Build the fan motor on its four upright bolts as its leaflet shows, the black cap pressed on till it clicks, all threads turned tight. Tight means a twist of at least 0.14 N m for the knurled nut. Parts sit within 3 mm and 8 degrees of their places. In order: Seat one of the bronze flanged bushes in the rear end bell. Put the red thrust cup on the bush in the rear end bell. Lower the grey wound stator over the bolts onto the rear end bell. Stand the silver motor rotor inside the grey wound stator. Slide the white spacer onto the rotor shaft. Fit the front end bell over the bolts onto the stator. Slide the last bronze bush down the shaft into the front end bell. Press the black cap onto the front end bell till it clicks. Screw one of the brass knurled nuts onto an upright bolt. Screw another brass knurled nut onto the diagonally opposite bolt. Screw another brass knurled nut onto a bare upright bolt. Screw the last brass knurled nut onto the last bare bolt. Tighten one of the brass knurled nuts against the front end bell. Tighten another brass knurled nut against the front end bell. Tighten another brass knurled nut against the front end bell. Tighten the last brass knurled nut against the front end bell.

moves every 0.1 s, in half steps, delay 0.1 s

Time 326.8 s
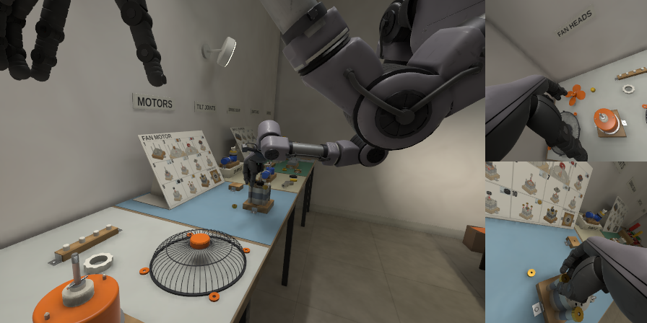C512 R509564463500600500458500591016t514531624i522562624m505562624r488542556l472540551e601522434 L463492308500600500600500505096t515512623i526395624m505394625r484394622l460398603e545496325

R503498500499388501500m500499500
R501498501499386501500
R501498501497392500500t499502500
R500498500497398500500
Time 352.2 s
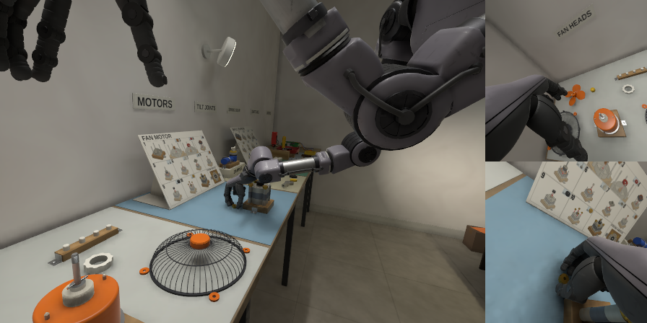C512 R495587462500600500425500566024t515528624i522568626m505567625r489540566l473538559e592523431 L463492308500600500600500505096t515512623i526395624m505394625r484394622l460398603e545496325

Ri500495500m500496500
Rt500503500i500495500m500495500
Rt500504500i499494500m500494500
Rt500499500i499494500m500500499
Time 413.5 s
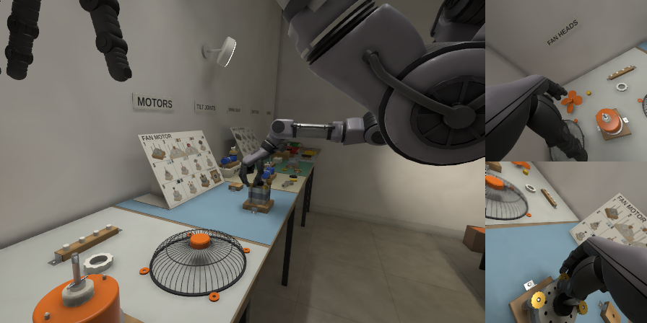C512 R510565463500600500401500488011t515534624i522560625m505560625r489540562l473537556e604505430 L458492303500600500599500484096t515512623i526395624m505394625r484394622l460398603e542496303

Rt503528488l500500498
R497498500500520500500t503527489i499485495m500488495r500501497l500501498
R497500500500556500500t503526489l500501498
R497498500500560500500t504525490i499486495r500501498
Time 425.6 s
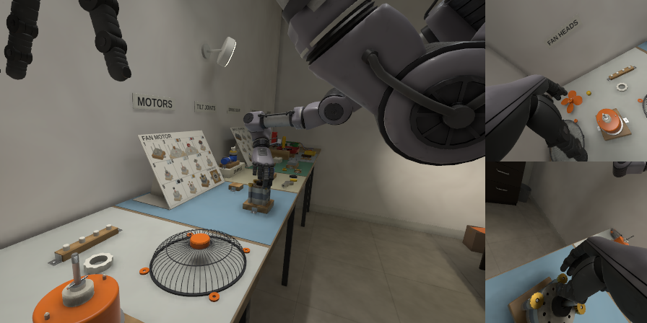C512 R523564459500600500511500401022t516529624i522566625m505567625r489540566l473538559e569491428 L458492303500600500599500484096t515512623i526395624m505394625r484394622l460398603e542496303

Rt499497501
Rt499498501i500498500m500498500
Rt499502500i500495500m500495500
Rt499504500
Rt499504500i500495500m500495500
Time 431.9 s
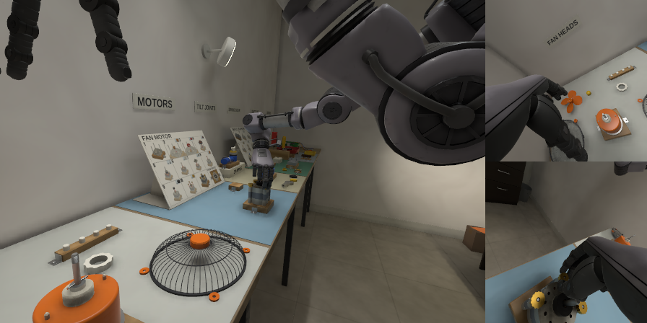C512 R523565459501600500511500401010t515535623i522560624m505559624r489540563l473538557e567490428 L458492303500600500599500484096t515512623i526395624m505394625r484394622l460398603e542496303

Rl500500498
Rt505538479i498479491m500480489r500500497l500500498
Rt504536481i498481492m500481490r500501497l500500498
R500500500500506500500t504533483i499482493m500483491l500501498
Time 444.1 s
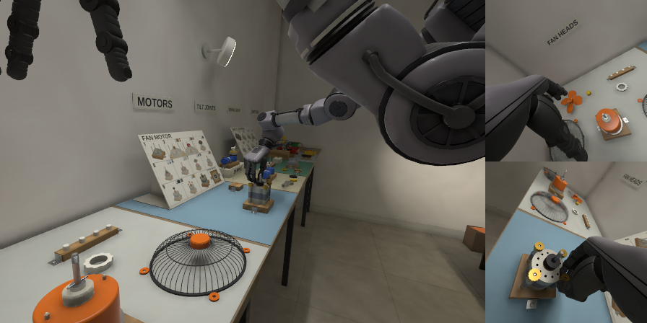C512 R516565477500600500427500431010t515534623i521558624m505560624r489540563l473538557e575487436 L458492303500600500599500484096t515512623i526395624m505394625r484394622l460398603e542496303

Rt505539479l500500498
Rt505537480i498480491m500480489r500500497l500500498
Rt505535482i499482492m500482490r500501497l500500498
Rt504532485i499484494m500484492l500501498
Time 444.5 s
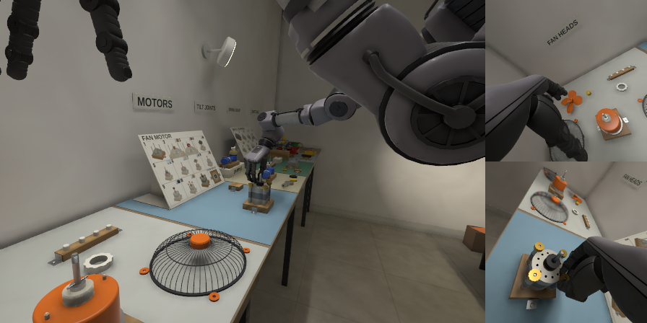C512 R516565477500600500427500431009t515534623i521558624m505559624r489540560l473538555e576487436 L458492303500600500599500484096t515512623i526395624m505394625r484394622l460398603e542496303

R497500503500506500500t503528487i499486494m500486493r500501498l500501498
R497500503500524500500t503527489i499487495m500486494r500501498l500501498
R499500501500538500500t502525490m500487494l500501498
R499500501500546500500r500501499
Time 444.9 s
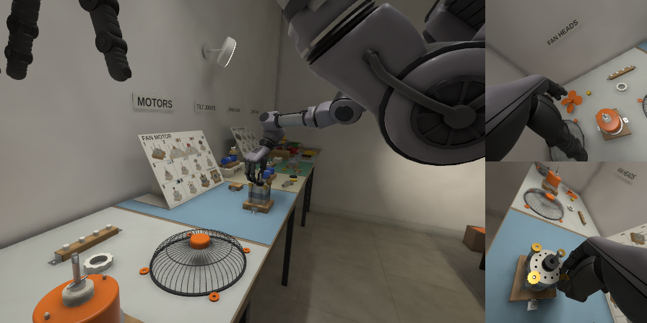C512 R515565477500600500420500440010t515534623i521558625m505560625r488542557l473539552e580490436 L458492303500600500599500484096t515512623i526395624m505394625r484394622l460398603e542496303

R497500500500538500500t504524490i499488495m500487494r500501499l500501499
R499500501501520501500i499489496
hold
Rt508527489m500486493
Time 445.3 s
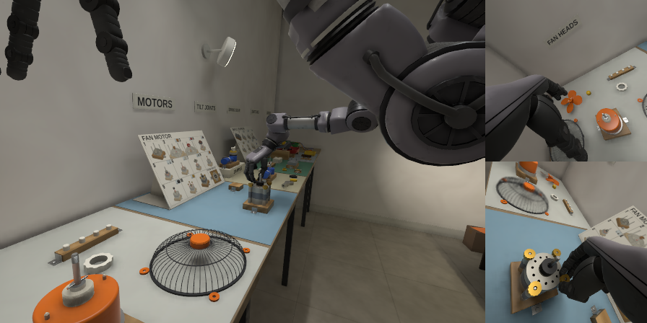C512 R515565476500600500409500458010t511533623i521557624m505560625r488543556l472540551e593496437 L458492303500600500599500484096t515512623i526395624m505394625r484394622l460398603e542496303

hold
R499500504500512500500
R499500504500538500500
R497500503501544501500
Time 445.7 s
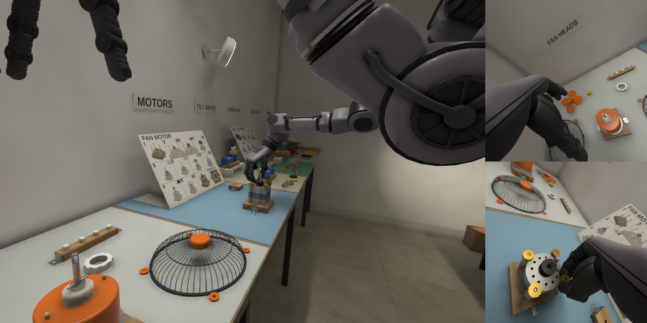C512 R515565476501600499407500464010t514533624i521556624m505560625r488543556l472540551e595496437 L458492303500600500599500484096t515512623i526395624m505394625r484394622l460398603e542496303

R499498504501526501500
hold
Ri500494498m500485493
Rt499521491m500485493
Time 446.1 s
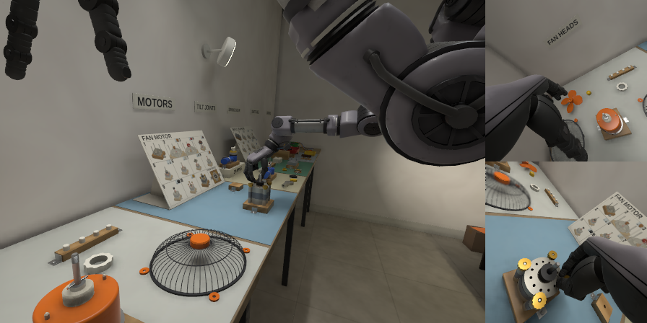C512 R515565475500600499402500480003t520538622i521552623m505560624r488543556l472540551e601499436 L458492302500600500599500484096t515512623i526395624m505394625r484394622l460398603e542496303

R499494510
R499488510t497518492
R501482511t498521491i499492496m500486494
R501478511t498518493i499492497m500486495
R502482513t497512495i500495498m500488495r500500501
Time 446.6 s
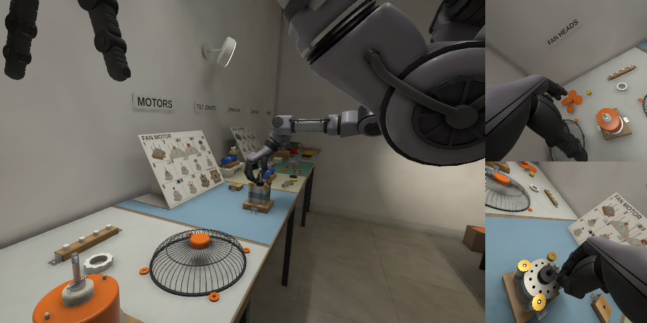C512 R515564475500600499402499480000t521543621i521552623m505559625r488543556l472540551e602498437 L458492302500600500599500484096t515512623i526395624m505394625r484394622l460398603e542496303

Rt497500499i500500499m500498498r500499504l500499503
Rt497486503i501508500m500513503r500500506l501497506
Rt497481504i501511501m500516504r500498508l501497506
Rm500512503r500498507l500499505
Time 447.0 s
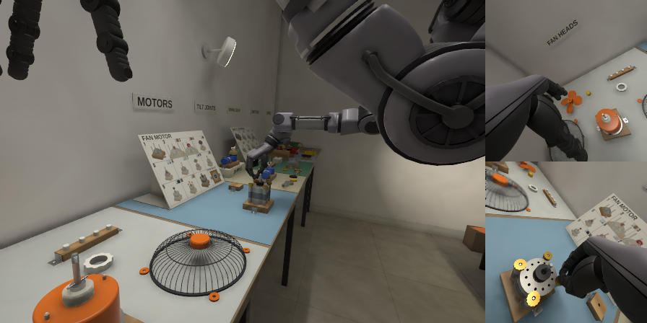C512 R515562477500600500402500480000t517543621i521556624m505554622r488542559l473538554e603497438 L458492303500600500599500484096t515512623i526395624m505394625r484394622l460398603e542496303

Rl500501503
Rl500501502
hold
hold
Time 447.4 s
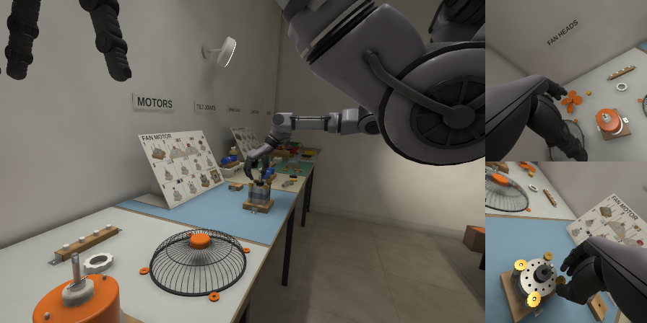C512 R515562476500600500402500480024t515527624i522566625m505566625r489540566l473538559e603498437 L458492303500600500599500484096t515512623i526395624m505394625r484394622l460398603e542496303

hold
R503482500500504500500
R506464500500508500500
R513456498501518499500
R517456493501528499500
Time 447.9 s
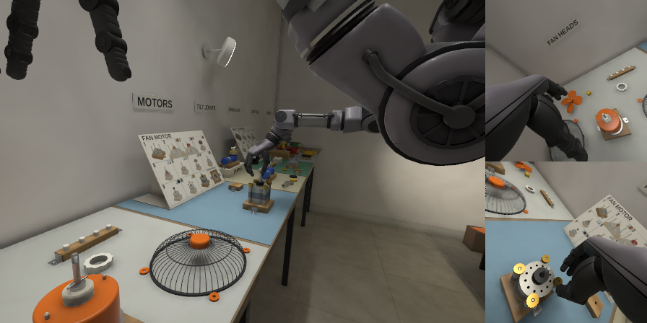C512 R516557476500600500401500485024t515527624i522566625m505566625r489540566l473538559e606496439 L458492303500600500599500484096t515512623i526395624m505394625r484394622l460398603e542496303

R521468492500534500500
R522480490499536501500
R522490490499536501500
R522498490500536500500
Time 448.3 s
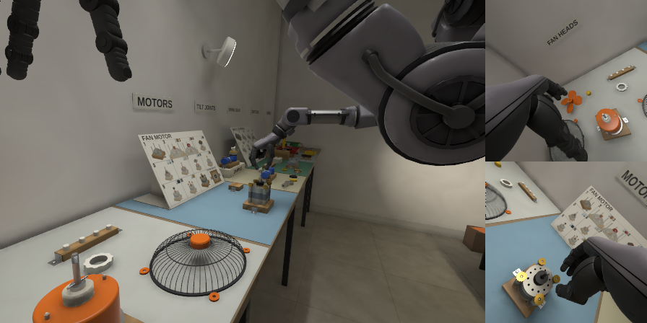C512 R520550474500600501401500510024t515527624i522566625m505566625r489540566l473538559e618492442 L458492303500600500599500484096t515512623i526395624m505394625r484394622l460398603e542496303

R521510492500536500500
R521522492499536501500
R521532492500534500500
R519538490500530500500
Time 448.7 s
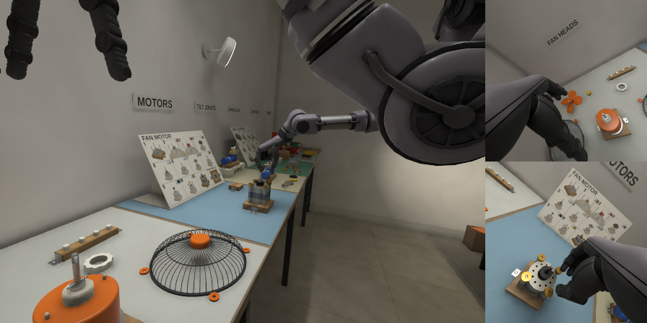C512 R525553473500600500407500536024t515527624i522566625m505566625r489540566l473538559e625493441 L458492303500600500599500484096t515512623i526395624m505394625r484394622l460398603e542496303

R515536492500524500500
R511528497500516500500
R504514498500508500500
hold
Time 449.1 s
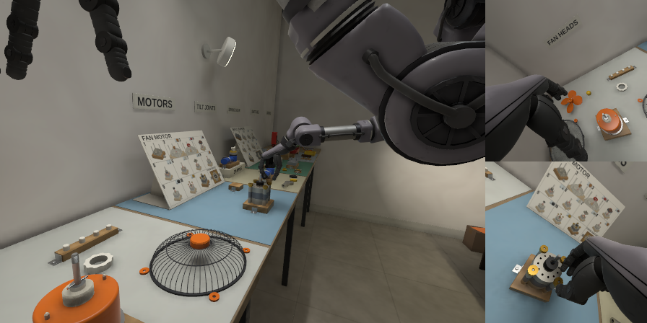C512 R528560471500600500414500550024t515527624i522566625m505566625r489540566l473538559e627500434 L458492303500600500599500484096t515512623i526395624m505394625r484394622l460398603e542496303

hold
hold
R500510500
R500520500
R500522497
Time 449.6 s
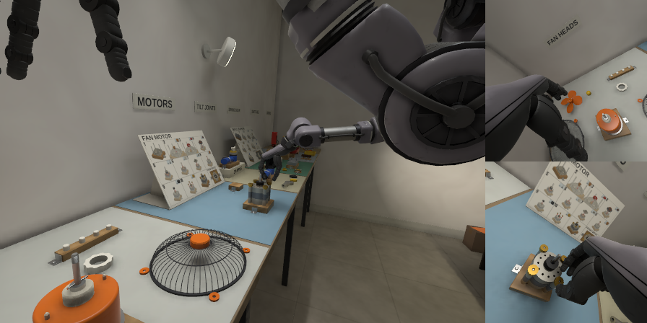C512 R528560471500600500414500551024t515527624i522566625m505566625r489540566l473538559e626501433 L458492303500600500599500484096t515512623i526395624m505394625r484394622l460398603e542496303

R500518500
R500512500
hold
hold
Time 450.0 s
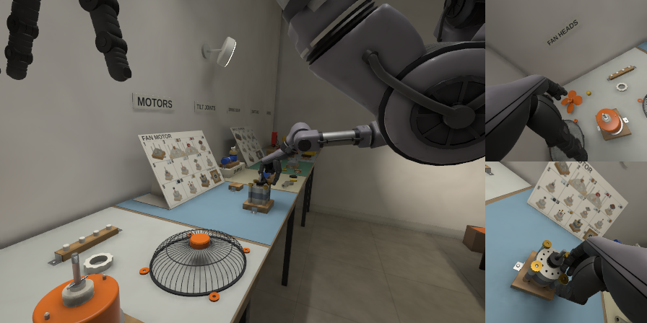C512 R528565471500600500414500551024t515527624i522566625m505566625r489540566l473538559e625503431 L458492303500600500599500484096t515512623i526395624m505394625r484394622l460398603e542496303

Rt500502500i500498500m500498500
Rt500505500i500495500m500495500
hold
Rt500504500i499495500m500495500
Rt500499500m500498500
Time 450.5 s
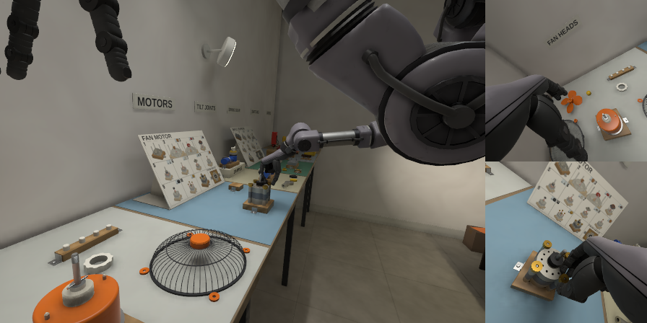C512 R528565471500600500414500551017t515531624i522562625m505562625r489540566l473538559e625504431 L458492303500600500599500484096t515512623i526395624m505394625r484394622l460398603e542496303

Rt502516495i499492497m500493497r500500499l500500499
Rt504532485i499485493m500485492r500500497l500500497
Rt506542477i498480490m500481488
Rm500481489r500500497
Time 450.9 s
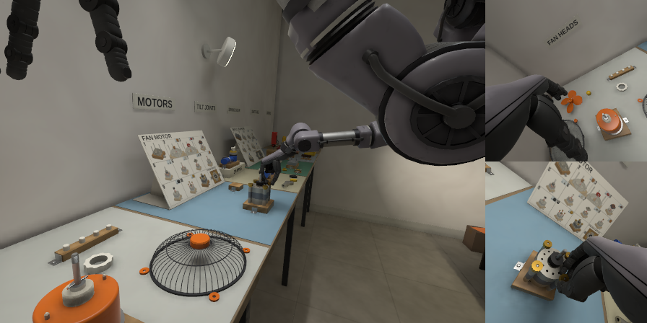C512 R528565471500600500414500551010t515534623i521558624m505560625r489540564l473538557e625504431 L458492303500600500599500484096t515512623i526395624m505394625r484394622l460398603e542496303

Rt506540478i498480491m500479489r500500497l500500498
Rm500480489l500500498
Rt506538480i499482492m500481490r500500497l500500498
Rt506535482i499483493m500482491l500501498
R500498503500506500500t505532485i499485494m500484492r500501497l500501498
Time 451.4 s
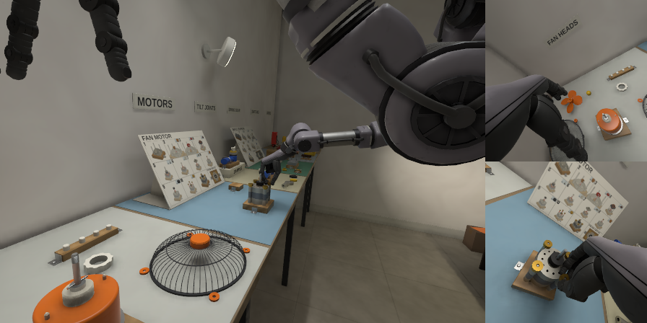C512 R528565471500600500414500551010t514534623i521558624m505560624r489540561l473538555e625504431 L458492303500600500599500484096t515512623i526395624m505394625r484394622l460398603e542496303

R500500503500536500500t505530486i499486495m500485493r500501497l500501498
R499500501500564500500t504529487i499487495l500501498
R499498501500550500500t504528488m500486493r500501498
Rt504524490i499491496m500486493l500501499
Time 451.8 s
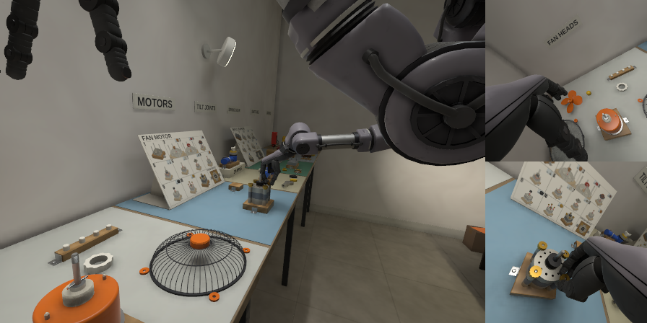C512 R528565471500600500429500570010t514534623i521557624m505561625r488541557l473539552e622508426 L458492303500600500599500484096t515512623i526395624m505394625r484394622l460398603e542496303

R502500504501504499500t505519494i500494498m500488495r500501499l500501499
Rt505521492i499493497m500487494r500501499
Rt505525489i499491496m500486493r500501500
R503500503500504500500t506527489i499490496
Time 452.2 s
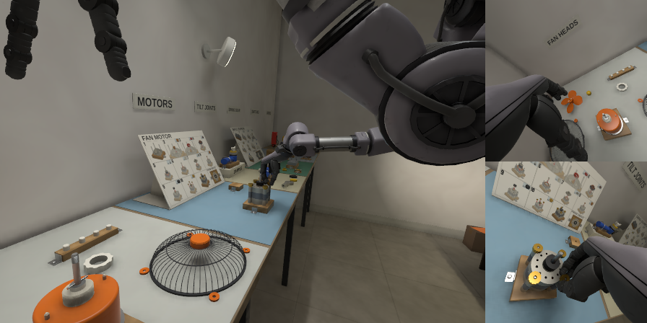C512 R528565471500600500435500576011t513533624i521557624m505561625r488542556l472540551e621509424 L458492303500600500599500484096t515512623i526395624m505394625r484394622l460398603e542496303

R502500504500524500500t506529487i499489495m500484492
R502500504500542500500t506531486i499488495m500483491
R501498501501532499500
R503498503t508531485
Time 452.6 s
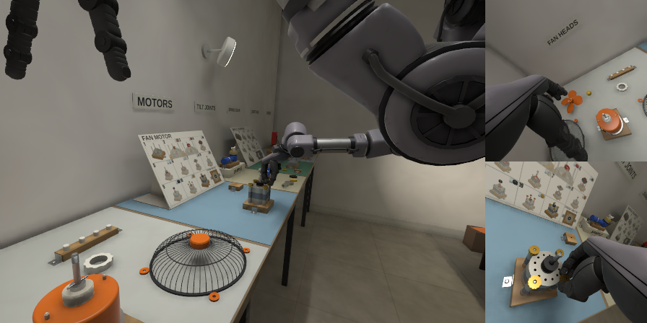C512 R527565471499600500448500586010t512534623i521557624m505561625r488543556l472540551e618512421 L458492303500600500599500484096t515512623i526395624m505394625r484394622l460398603e542496303

hold
Rt509530486
Rt506523491i499491497m500487494
Rt502508498i500497499m500495498
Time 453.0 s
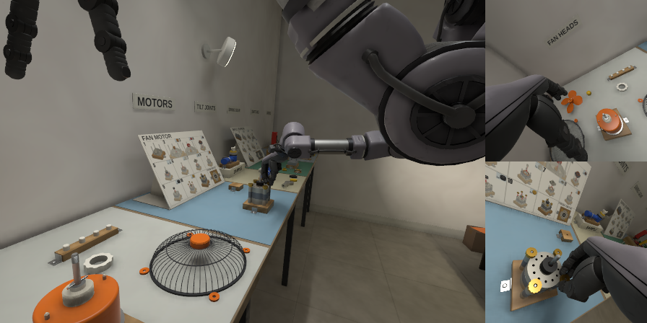C512 R528565471500600500453500588010t513534623i521557624m505561625r488543556l472540551e616513420 L458492303500600500599500484096t515512623i526395624m505394625r484394622l460398603e542496303

Rt499500500i500500499m500501500
R503500503t500499500i500501500
Rm500501500
Rt500500499i500501500
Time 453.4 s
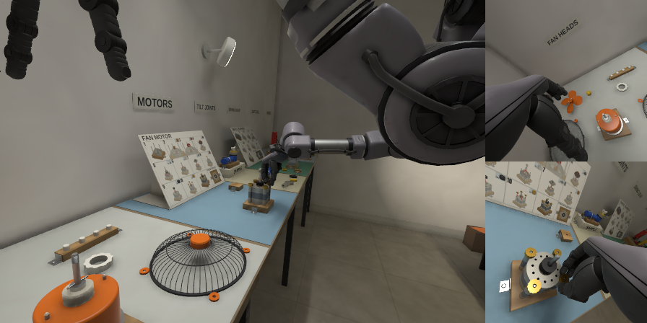C512 R528565471500600500453500588015t512531624i522559625m505562625r488543556l472540551e616512420 L458492303500600500599500484096t515512623i526395624m505394625r484394622l460398603e542496303

Rt500498500i500502500m500503500
Rt500497500i500504500
Rt500497500
Rt500499500
Rt501499500i500502500r500498504l500498504
Rt502500500m500501500r500499505l501497505
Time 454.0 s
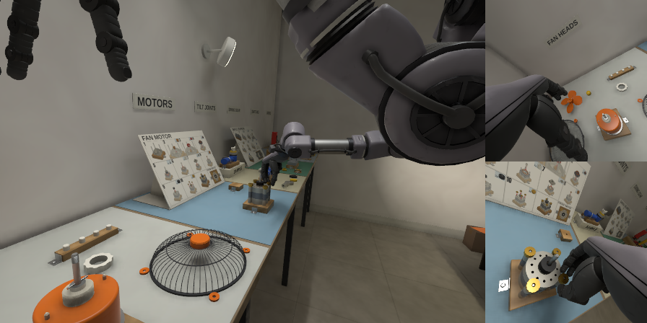C512 R528565471500600500453500588021t512528624i522563625m505565625r488543556l472540551e617512420 L458492303500600500599500484096t515512623i526395624m505394625r484394622l460398603e542496303

Ri500502500r500499505l501498506
Rt502499501r500499506l500499505
Ri500501501
R500496500r500499504l500500502
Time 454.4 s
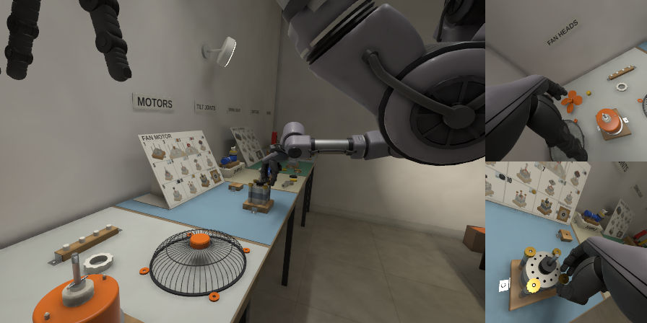C512 R528565471500600500453500588023t514528624i522565625m505566625r489541562l473537557e617512420 L458492303500600500599500484096t515512623i526395624m505394625r484394622l460398603e542496303

R500480500
R499462501499500501500t500499500i500502500m500502500
R497444506495506509500t500495500i500505500m500505500
R495432509491510516500t500492500i501508500m500508500
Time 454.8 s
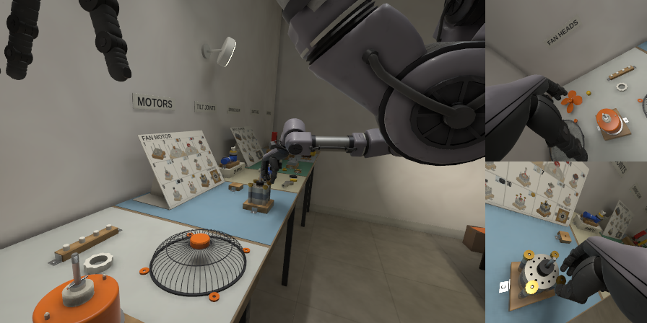C512 R528561471500600500453500588025t515527625i522566626m505566625r489540566l473537559e618511422 L458492303500600500599500484096t515512623i526395624m505394625r484394622l460398603e542496303

R495424512489514525500t500490500i501510500m500510500
R492420512487516529500t500489500i501511500m500511500
R494422510487516529500
R494430510490514526500
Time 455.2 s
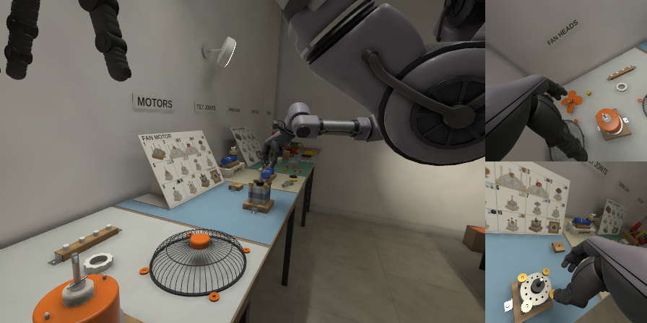C512 R526545473483598493462499593046t515517625i523577626m505578625r489540566l473537559e625499435 L458492303500600500599500484096t515512623i526395624m505394625r484394622l460398603e542496303

R493446507493512520500
R496462504494508513500
R499482501496504507500
hold
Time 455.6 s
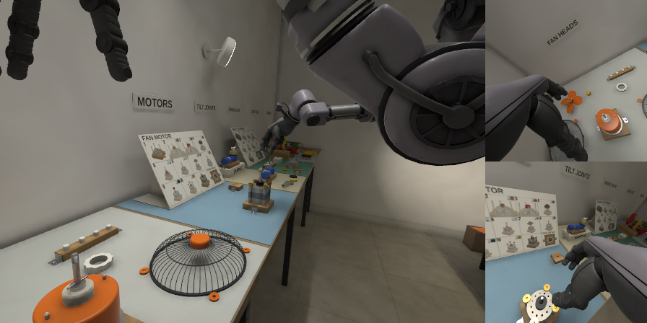C512 R524533475468594490470500595054t515512625i524581626m505582625r489540566l473537559e630483447 L458492303500600500599500484096t515512623i526395624m505394625r484394622l460398603e542496303

hold
hold
hold
R500500500
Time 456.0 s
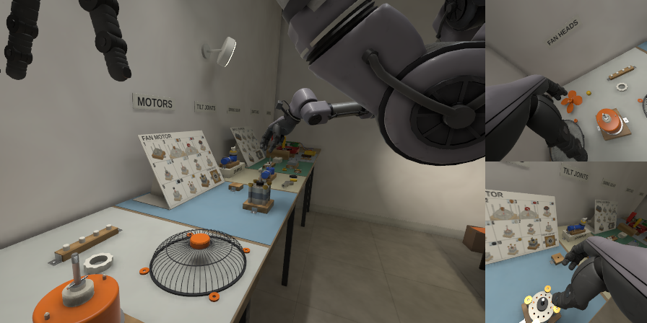C512 R524532475466593490471500596055t515512625i524581626m505582625r489540566l473537559e630481448 L458492303500600500599500484096t515512623i526395624m505394625r484394622l460398603e542496303

hold
hold
hold
hold
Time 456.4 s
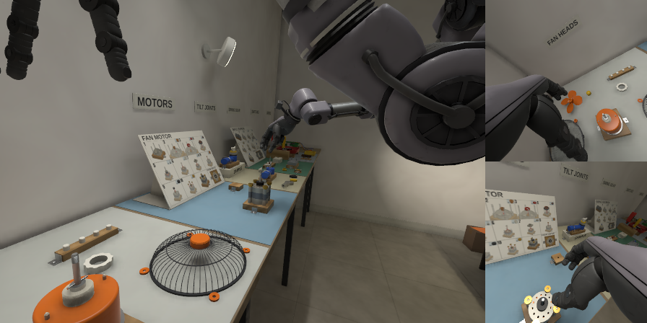C512 R524532475466593490471500596055t515512625i524581626m505582625r489540566l473537559e630481448 L458492303500600500599500484096t515512623i526395624m505394625r484394622l460398603e542496303

hold
hold
hold
hold
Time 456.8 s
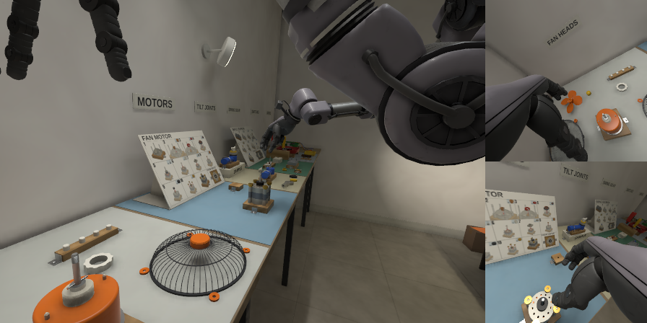C512 R524532475466593490471500596055t515512625i524581626m505582625r489540566l473537559e630481448 L458492303500600500599500484096t515512623i526395624m505394625r484394622l460398603e542496303

done
